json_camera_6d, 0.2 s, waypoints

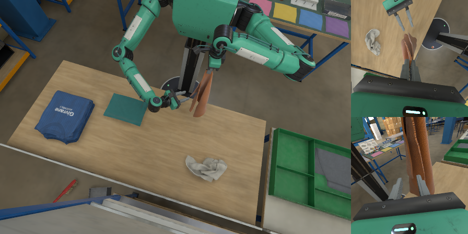R 60 -129 1086, 83 -29 48, 46 84 -29, 37. L 166 -229 885, -8 37 92, 11 -92 38, 3. Base. Camera 2123, 8 -37 -93
{"right": {"position": [0.060, -0.129, 1.086], "rotation": [0.319, -0.460, -0.829, 0.457, 0.840, -0.291], "gripper": 0.037}, "left": {"position": [0.166, -0.229, 0.885], "rotation": [-0.992, -0.126, -0.030, 0.106, -0.919, 0.380], "gripper": 0.003}, "base": [0.000, 0.000, 0.000]}

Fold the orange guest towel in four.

{"right": {"position": [0.063, -0.128, 1.086], "rotation": [0.319, -0.460, -0.829, 0.457, 0.841, -0.291], "gripper": 0.037}, "left": {"position": [0.166, -0.229, 0.885], "rotation": [-0.992, -0.127, -0.029, 0.106, -0.919, 0.380], "gripper": 0.006}, "base": [0.000, 0.000, 0.000]}
